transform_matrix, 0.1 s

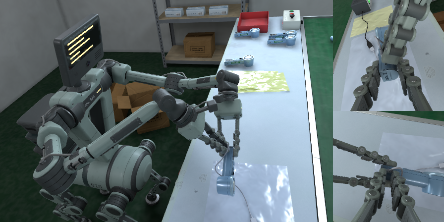R 700 -196 147, 56 22 -80, 10 -97 -20, 10. L 716 -180 116, 13 -82 -55, -99 -7 -12, 28. Camera 819 -793 745, -34 73 -59, 94 32 -15
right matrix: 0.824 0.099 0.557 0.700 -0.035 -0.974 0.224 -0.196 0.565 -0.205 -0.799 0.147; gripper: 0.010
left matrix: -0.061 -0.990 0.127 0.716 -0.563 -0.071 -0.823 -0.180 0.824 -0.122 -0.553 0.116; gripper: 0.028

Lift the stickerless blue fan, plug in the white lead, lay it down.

right matrix: 0.828 0.098 0.552 0.699 -0.034 -0.974 0.225 -0.195 0.559 -0.206 -0.803 0.149; gripper: 0.025
left matrix: -0.064 -0.990 0.127 0.715 -0.557 -0.071 -0.827 -0.181 0.828 -0.124 -0.547 0.117; gripper: 0.000
